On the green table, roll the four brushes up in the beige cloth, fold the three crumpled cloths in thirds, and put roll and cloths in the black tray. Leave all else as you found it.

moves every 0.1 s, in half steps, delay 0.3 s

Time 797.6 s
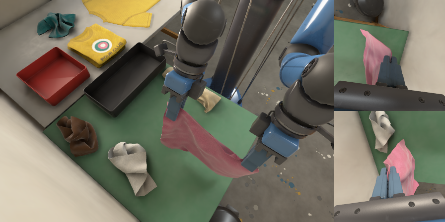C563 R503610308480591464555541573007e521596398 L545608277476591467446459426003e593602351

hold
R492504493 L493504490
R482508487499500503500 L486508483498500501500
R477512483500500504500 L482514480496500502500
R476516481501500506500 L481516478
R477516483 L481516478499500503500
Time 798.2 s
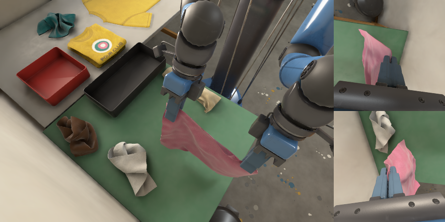C563 R502611307479591464555541573007e521596398 L544609276476591467446459426003e593602350

R481516485498500505500 L483516482497500504500
R485516490 L489516488
R491514496499500503500 L494514494
R500512504 L502512504
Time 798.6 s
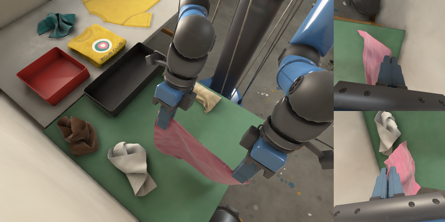C563 R497615303476591465554542573007e520595396 L540612271474590466447457427003e591601349

R508512511 L509512513
R517510523 L517510523
R523508533 L524508532
R528508539 L528508539
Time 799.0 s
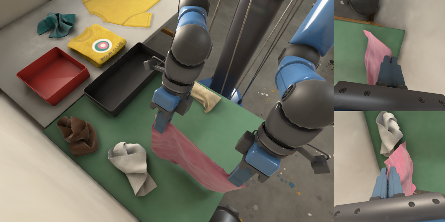C563 R496618302474590464553544573007e519595396 L539616270474590465447456427003e592601349

R531510540 L529510541
R529512541 L531512540
R528514539 L530514538
R526518536 L526518536
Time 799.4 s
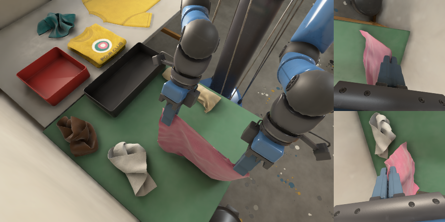C563 R501620309474590464553544572007e522599402 L545618277474590465447456427003e596605356

R524522532 L524522532
R524526532502500499500 L524526532
R524530535 L525530534502500499500
R525534534502500499500 L525532534
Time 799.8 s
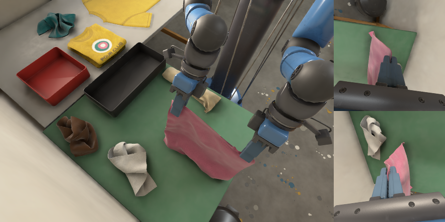C563 R507624318474590464553544572007e524603411 L551621286474590465447456427003e602608365

R525534534502500499500 L525536534504500498500
R523536533504500498500 L523536533
R523538533 L523536533501500497500
R524536532502500499500 L524536532501500497500
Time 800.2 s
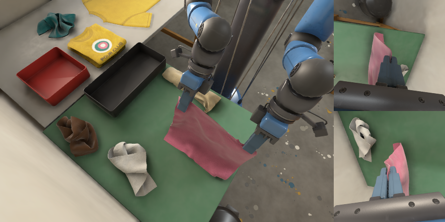C563 R513631325475590465553543573007e526606419 L556628293474590466447457427003e608609374

R523534531502500499500 L523536531502500499500
R522534531 L523534531502500499500
R523536533501500497500 L524534532502500499500
R525536534 L525536534
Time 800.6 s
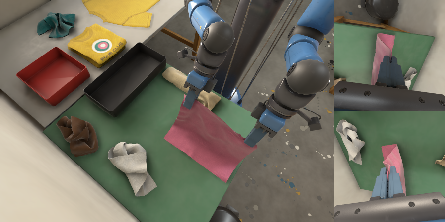C563 R518639332476591467554541574007e527608427 L562636300475591467446459426003e613610383

R525538534502500499500 L525540534502500499500
R525538534502500499500 L524540535
R525538534 L524538535502500499500
R524538532502500499500 L524536532
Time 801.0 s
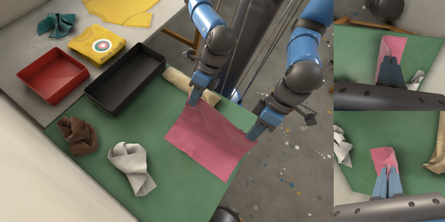C563 R523647339477592468554540574007e527609435 L567645307476592468446460426003e618609393

R521536530 L522536529502500499500
R519532526502500499500 L519532526
R517526523 L517526523501500497500
R512520518501500497500 L514520517
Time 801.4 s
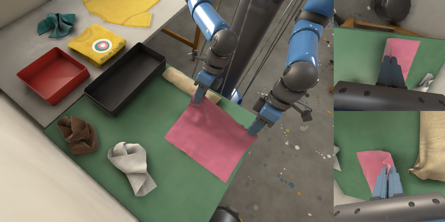C563 R528655347477592469555539574007e526610442 L572653315476592469446461426003e623607402

R509516513 L509516513
hold
R501502502 L501502502
hold
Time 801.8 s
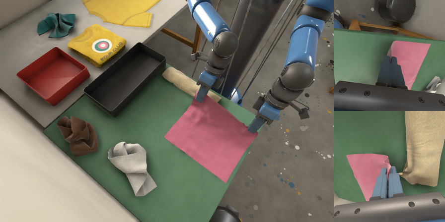C563 R532661351478593470555537575007e525610446 L576659319477593470445462426003e626605407

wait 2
R498498496505500497500 L497500495505500497500
R495498491510498493500 L493500490510498493500
R493500488513500491500 L490500485515498490500
R491502487517500489500 L489500483518500488500
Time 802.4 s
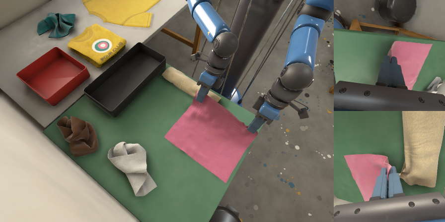C563 R532662352478593470555537575007e525610447 L576659320477593470445462426003e626605408

R490502485520500487500 L488500482519500485500
R490502485520500487500 L487500480521500484500
R491502487519500485500 L485500481521500484500
R491502487521500484500 L486502483521500484500
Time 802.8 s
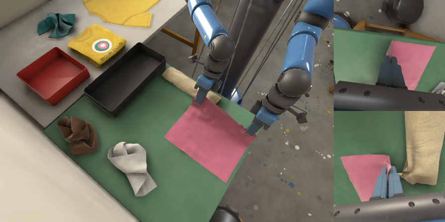C563 R531662350485597479557526578007e526610441 L574659317484597479443474422003e622608399

R489502488522500486500 L489502483520500487500
R490502490520500487500 L489502483520500487500
R492502489517500486500 L490502485519500485500
R492504489519500485500 L490504485519500485500
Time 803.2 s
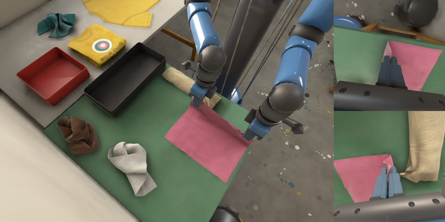C563 R528662346496600494559507580007e526608429 L571660313496600495441494419003e614610384

R492506489520500487500 L490508485518500488500
R492508489520500487500 L490510485518500488500
R492508489517500486500 L490510485517500486500
R493508490517500486500 L491512487517500486500
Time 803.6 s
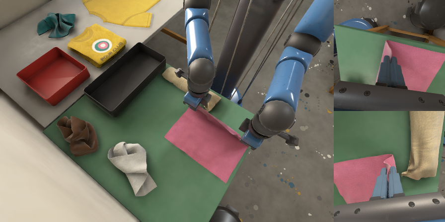C563 R526663344507599509559489580007e525606418 L568661309507599510442512420003e606609371

R494508489517500489500 L489514488517500489500
R493508490513500491500 L490514490515500490500
R493510490511500492500 L492514489511500492500
R493512492511500492500 L492516489510500493500
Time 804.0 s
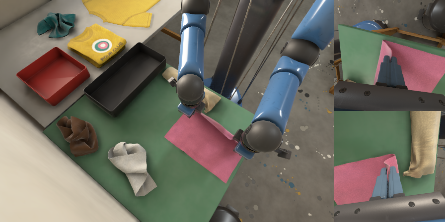C563 R525665341517596523556471577007e522601407 L566663306517596524444529423003e599606360

R495512491510500493500 L492518489510500493500
R495512491508500493500 L493518490508500493500
R494510494506500494500 L495516491506500494500
R496506497505500497500 L496512493505500497500
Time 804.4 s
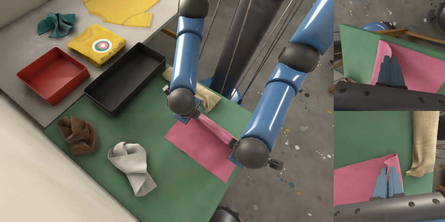C563 R523668339524591533554459574007e519596397 L564667304524591533446541426003e593602351

R499502498
R500500500 L500500500
hold
hold
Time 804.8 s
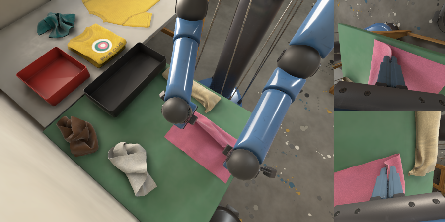C563 R522670338528588538552453571007e517590390 L563671302528588538448547429003e588598344

hold
hold
L500500500500500500510
R500500500500500500504 L500500500500500500506
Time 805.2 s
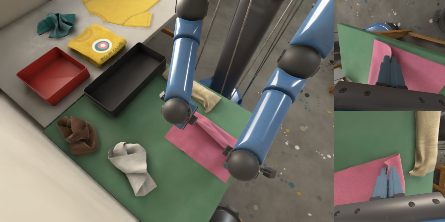C563 R522670338527588538552453571007e517590390 L563671302527588538448547429003e588598344

R500498500
R499498498500500500510 L500498500500502500503
R499498498 L497496499
R499496498499500498513 L497496499499500498512
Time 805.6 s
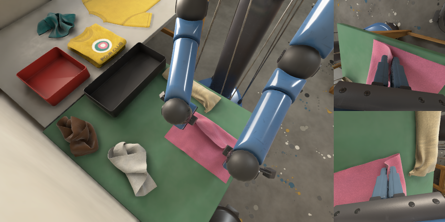C563 R522670338527588538552453571007e517590390 L563671302527588538448547429013e588598344

R499496498 L499498498
R497496499500502500505 L499498498500500500511
R498496496 L499496498
R497494495500500500504 L498494496500500500505
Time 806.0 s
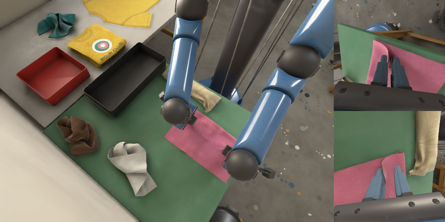C563 R522670337528588538552453572023e517590389 L562670301528588538448547429019e588598344

R493488492498500501500 L496490493496500502500
R492480489496500505504 L493484490495500503504
R489472483494500506500 L489478488494500506500
R485468481492500507500 L487476484492500507500
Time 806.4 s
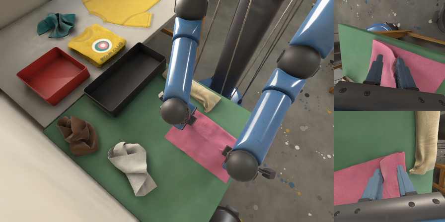C563 R521669336528588537552453571032e516589389 L562669301528588538448547429029e587598344

R486472483492500507500 L490478485492500507500
R491478487493500504500 L492482489494500506500
R493488492495500503500 L497490495495500503500
L499498498498500501503
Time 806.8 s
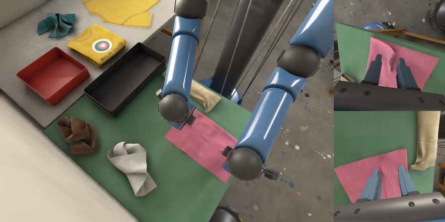C563 R518663333524591533554460573036e516590390 L559665297524591533446541426033e588598344

hold
hold
hold
hold
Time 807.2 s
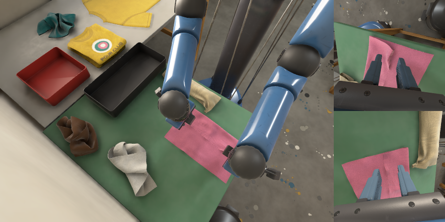C563 R517660331522593530555463575036e516591391 L559663296522593530445538425033e589599345

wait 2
R493498490494500506503 L494496489493500504500
R484498479487498509500 L487494480487500509503
R478500473483498511500 L481494474482500512500
R475500470483500514500 L481494469481500515504
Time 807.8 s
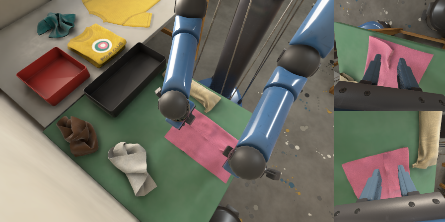C563 R517661331522593530555463575036e516591391 L559663296522593530445538425036e589599345

R475500470483500514500 L482496471483500514500
R478500471482500512500 L483498473483500511500
R479504475485500510500 L482502476485500510500
R481508478490500507500 L484508479489500508500
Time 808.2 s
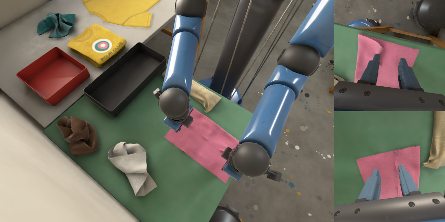C563 R512660326514597519557476578039e517592392 L555662291514597519442523422040e590600347

R482516480492500507500 L487514480490500507500
R482522480492500507500 L488518482491500505500
R484526484492500507500 L489522483493500504500
R487524484493500504500 L490520485494500506500
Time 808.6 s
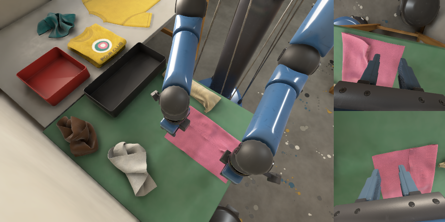C563 R508661320506599509559489580039e517593393 L551663285506600508441510420040e590600348

R492520489495500503500 L493516490496500505500
R493516492 L495514496496500502500
R496510497498500501500 L498508496
hold
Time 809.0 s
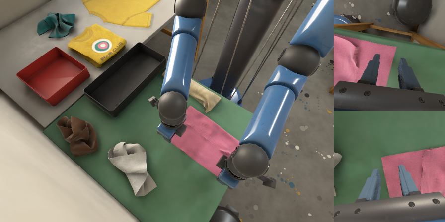C563 R504667316502600503559496581039e516591391 L549667281502600502441503419040e590600347

hold
hold
R498508501 L501508502
R496518502 L502518499
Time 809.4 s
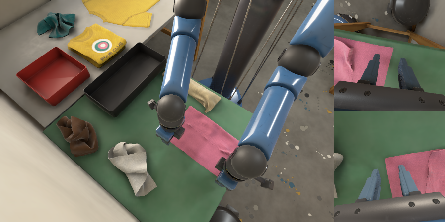C563 R503669315501600502559498581039e516590390 L548669280501600501441502419040e590600346

R496520500 L504522498
R496518500498502501500 L504518498501500502500
R498510501 L502510499
L500502500500500500500
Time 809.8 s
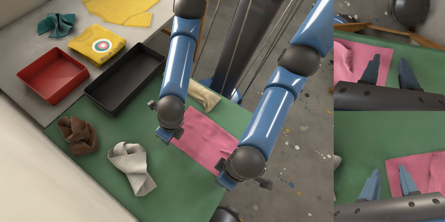C563 R503672315501600502559498581039e515590389 L548672280501600501441502419040e590600346

hold
hold
R500500500
R500502500 L500502500
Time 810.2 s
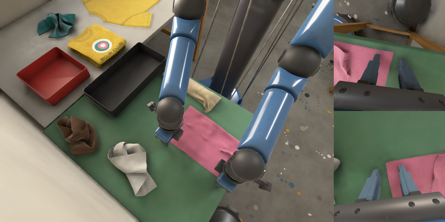C563 R502674315501600501560498580039e515589389 L549674280501600501441502419040e590599346

R500504500 L501504502
R500506500 L501504502
R500506500 L500504500
R500506500 L500504500
R501506502500500500496 L501504502500500500496
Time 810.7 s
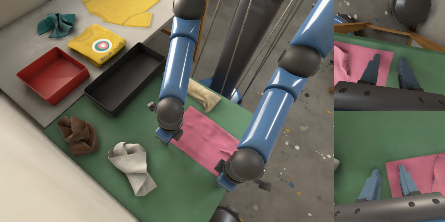C563 R502674315501600501560498580039e515589389 L549674280501600501441502419040e590599346

R502508504 L501504502
L502506504
R503506505500500500496 L502506504
R503506505 L503506505
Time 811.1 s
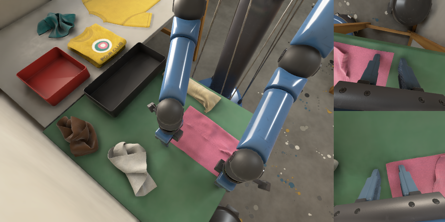C563 R502675315501600501560498580039e515588388 L549675280501600501441502419040e589599345

R503506505500500500496 L502506504500500500496
R504506507 L503506505
R503506505500500500496 L505506504500500500496
R503506505 L506506506
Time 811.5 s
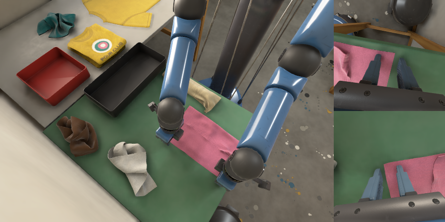C563 R503675316501600501560498580028e515589389 L549675281501600501441502419032e590600346

R503506505500500500496 L503504505501500502496
R504508507 L503504505
R506508506500498500496 L504506503500500500496
L505506504
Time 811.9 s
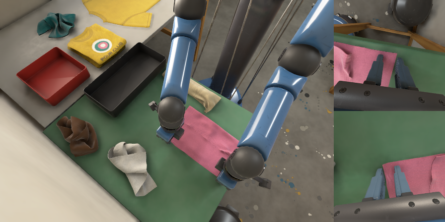C563 R503675316501600501560499580023e516590390 L550675281501600501441502419028e590600347

R504508507500500500496 L503506505500500500496
R505508509 L505506504
R504508507502500499497 L505506504500500500496
R504508507 L506506506
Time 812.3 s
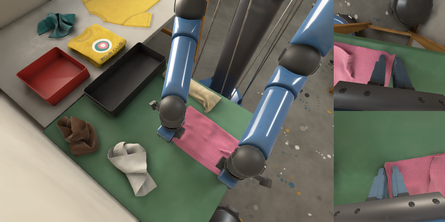C563 R504675317501600501559499581016e516591391 L550675282501600501441501419020e591601348

R503508505502500499497 L502506504502500499497
hold
L500508500500500500497
hold
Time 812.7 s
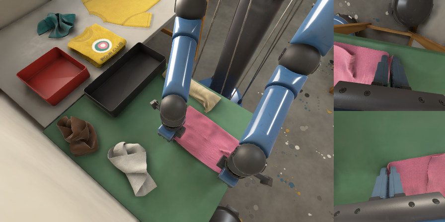C563 R505675318501600501559499581008e516592392 L551675283501600501441501419012e592601349

L501508502500500500497
hold
hold
R503500505501500502500 L504500503501500502506
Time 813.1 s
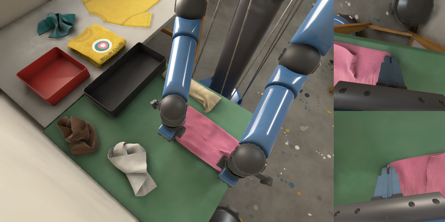C563 R505675318501600501559499581003e516592392 L551675283501600501441501419002e592601349

R504492507499500503500 L505492504
R504482507496500502500 L506482506498500501490
R505474509495500503500 L507474508495500503500
R507472512496500505497 L508472511493500504506
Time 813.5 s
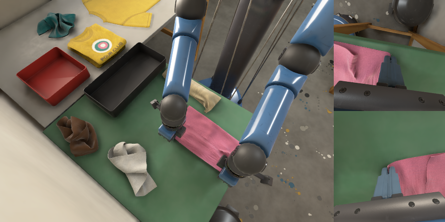C563 R505675318500600501559499581003e517592393 L551675283500600501441501419001e592602349

R509472513494500506500 L509472513494500506500
R510472515490500507500 L510472515492500507490
R515472519489500508506 L514472517489500508506
R518472524487500509500 L516476521485500510500
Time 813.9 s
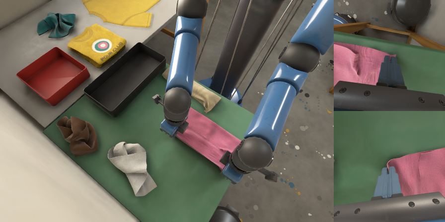C563 R506669320498600497559503580003e519598401 L553669286498600498441497419001e596605356

R520474528485500510500 L518480524483500511500
R521482530483500511500 L519486526483500511490
R521492530484500513500 L519492526485500510506
R521498530486500512500 L520496528485500510500
